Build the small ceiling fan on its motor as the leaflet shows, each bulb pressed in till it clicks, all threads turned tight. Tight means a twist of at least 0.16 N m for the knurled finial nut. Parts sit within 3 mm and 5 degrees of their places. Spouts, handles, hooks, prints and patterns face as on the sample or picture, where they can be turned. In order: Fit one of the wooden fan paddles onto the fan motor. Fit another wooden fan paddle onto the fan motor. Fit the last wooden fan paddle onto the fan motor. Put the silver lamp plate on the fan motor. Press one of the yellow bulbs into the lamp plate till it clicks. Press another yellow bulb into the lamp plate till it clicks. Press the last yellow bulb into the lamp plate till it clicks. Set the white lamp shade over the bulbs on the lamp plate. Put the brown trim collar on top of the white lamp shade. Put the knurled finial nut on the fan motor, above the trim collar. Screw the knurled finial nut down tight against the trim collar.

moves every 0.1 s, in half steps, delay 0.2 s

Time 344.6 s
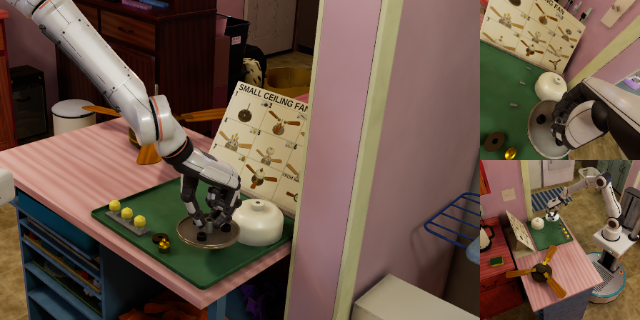C525 R496665528500600500589500545011t522552675i534583677m508584677r486560580l469559572e390536530

R474474580500510500500
R468472593500510500500
R466472595500510500500
R468472595500510500500
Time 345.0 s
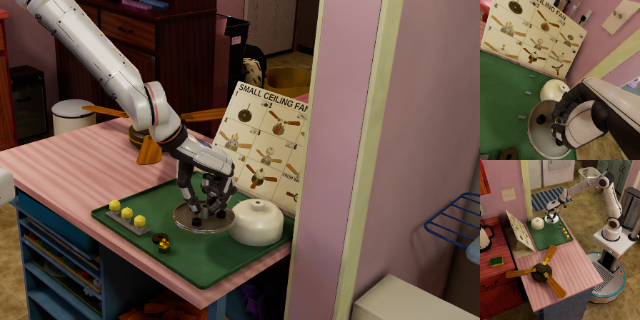C525 R492661542500600500592500539011t522552675i534583677m508584677r485561580l469559572e381531537

R471472590500510500500
R474476578502510500500
R477478566502508500500
R478482558502508500500
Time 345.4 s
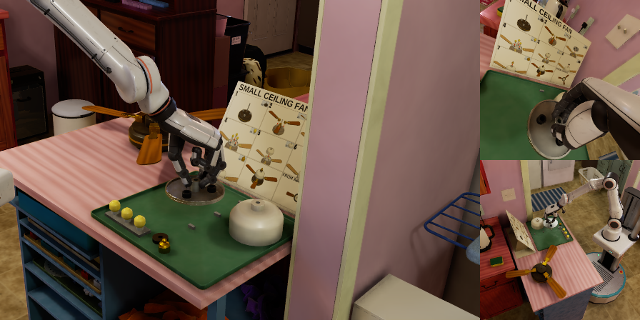C525 R486656560501600500595500532011t522552675i534583677m508584677r485561580l469559572e374528542

R480482556502508500500t501533486i496481493
R482482557502506500500
R480482556500506502500
R480482556500508502500
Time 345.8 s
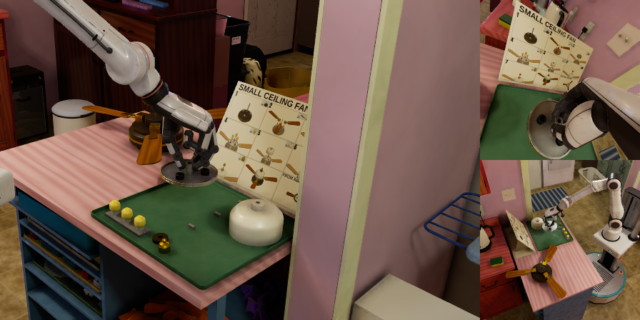C525 R481652576501600500597499526011t521552675i534583678m508584677r485561580l469559572e367526546

R480480562502508500500
R477480568502510500500
R474476574500510500500
R471474584500510500500
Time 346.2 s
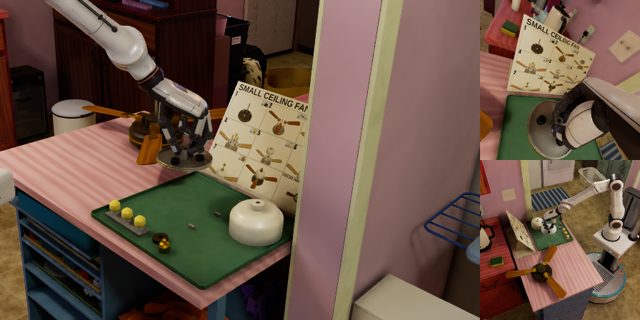C525 R477648589501600501598499520011t521552675i533583678m508584677r485561580l469559572e364526549

R470472596500512500500
R468472597500512500500
R468472595502512500500
R468470595502512500500
